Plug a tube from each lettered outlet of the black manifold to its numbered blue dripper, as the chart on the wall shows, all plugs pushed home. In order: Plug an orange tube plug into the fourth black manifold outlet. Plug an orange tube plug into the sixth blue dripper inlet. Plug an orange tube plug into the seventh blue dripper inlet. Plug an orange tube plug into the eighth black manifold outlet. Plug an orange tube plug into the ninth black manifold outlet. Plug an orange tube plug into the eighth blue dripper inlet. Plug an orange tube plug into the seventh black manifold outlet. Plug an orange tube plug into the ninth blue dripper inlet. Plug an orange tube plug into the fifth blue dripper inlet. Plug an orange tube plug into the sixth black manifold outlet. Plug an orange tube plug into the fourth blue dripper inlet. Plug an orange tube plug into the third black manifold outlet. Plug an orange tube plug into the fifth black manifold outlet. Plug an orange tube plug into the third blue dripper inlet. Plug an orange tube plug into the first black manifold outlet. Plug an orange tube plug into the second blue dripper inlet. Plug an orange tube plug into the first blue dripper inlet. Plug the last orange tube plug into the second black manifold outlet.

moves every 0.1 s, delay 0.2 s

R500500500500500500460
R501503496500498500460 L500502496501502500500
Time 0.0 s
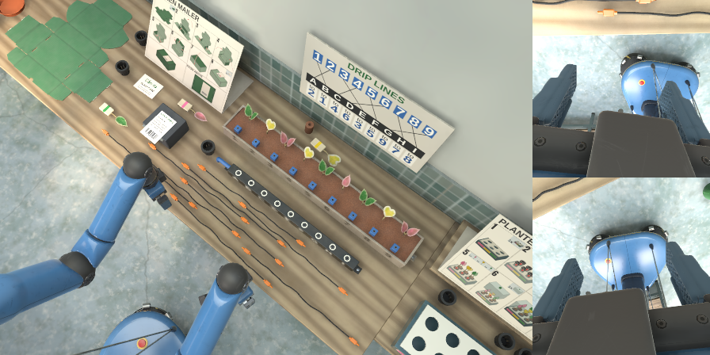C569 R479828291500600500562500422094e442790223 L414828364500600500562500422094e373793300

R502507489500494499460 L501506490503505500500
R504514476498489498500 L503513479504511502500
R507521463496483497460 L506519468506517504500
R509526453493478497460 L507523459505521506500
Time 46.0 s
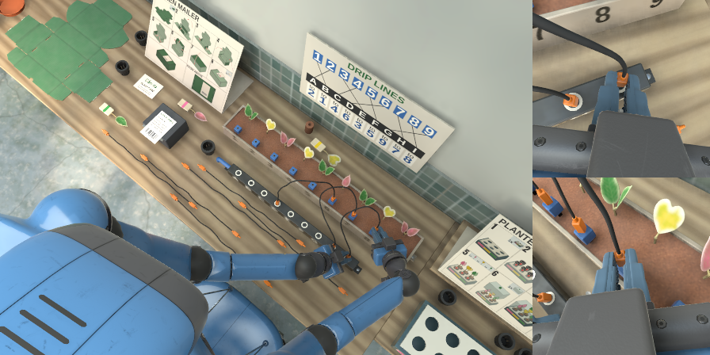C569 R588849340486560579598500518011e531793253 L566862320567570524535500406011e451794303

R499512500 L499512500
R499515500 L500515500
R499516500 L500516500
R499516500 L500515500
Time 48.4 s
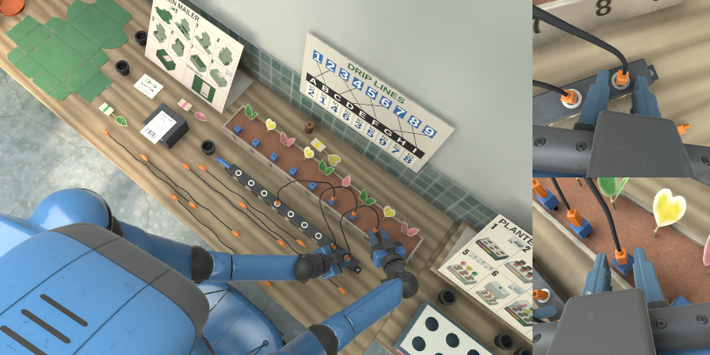C569 R589851339486560579598500517028e531792253 L564864320566570525535500406028e451794303

R498482475489494493500 L455477504503506512500
R494486478483493490500 L446479513504509517500
R490491482479492488500 L442483520504512521500
R485495485478491487500 L440487526504513524500
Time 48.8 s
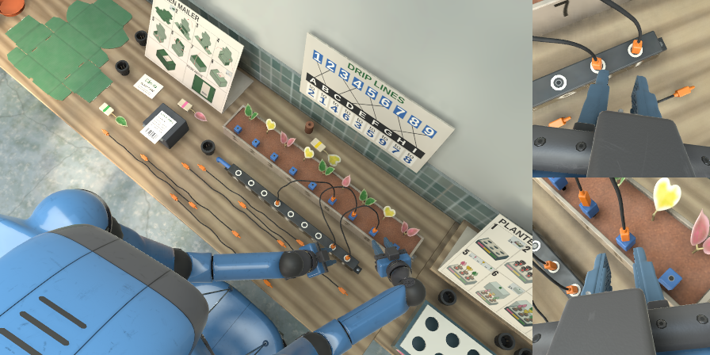C569 R588844328486570570597495524028e527795249 L548854321558578523528508404028e437799303

R481498487477491486500 L439492530504513525500
R477501488477491487500 L439495532504513524500
R474503489478491487500 L439497534504513524500
R471505490478491487500 L439499536503513525500
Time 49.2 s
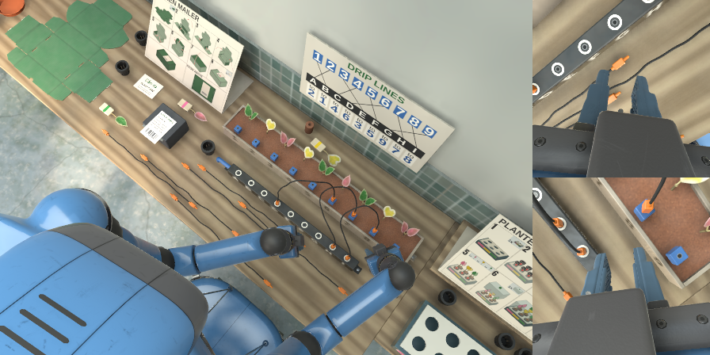C569 R580842321497593538590486541028e519797250 L519849334529594519501520402028e424801304

R468506491478491487500 L440501538503513525500
R467508492479491488500 L441503540504513524500
R466510493479491488500 L443504541504513524500
R464511493479492488500 L443505542504512525500
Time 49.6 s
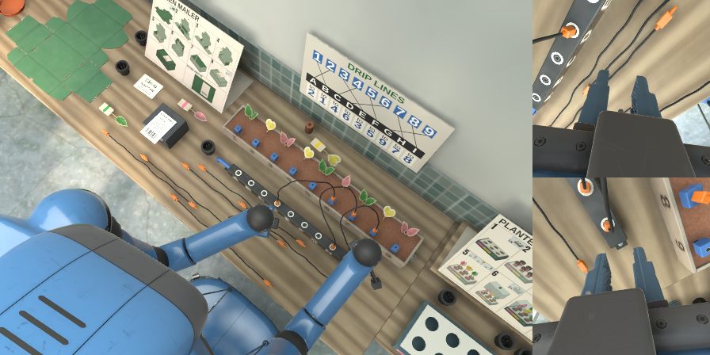C569 R568844317511599510582485555028e513798250 L496849348503598520477520405028e422801304

R463511493479492487500 L443506543504512524500
R462512493479492488500 L444507543504513524500
R463513494480492489500 L447507541504512523500
R466512495482492489500 L452507538504511521500
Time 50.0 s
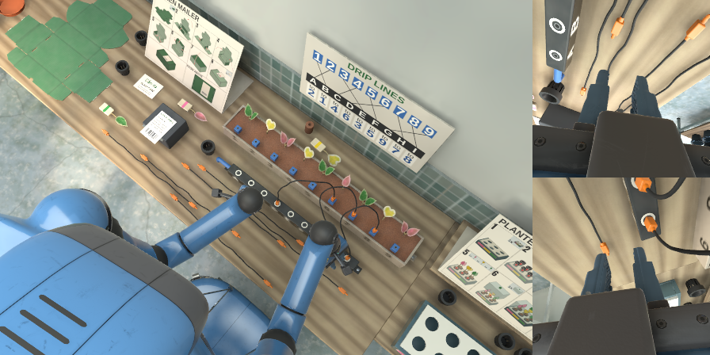C569 R550850314533592478570492571028e504799251 L468852369470591529450511414028e420801306

R474509496486494492500 L463505530503509516500
R483506497491497495500 L476503519502506511500
R492503499496499498500 L489501509501503506500
L497500503
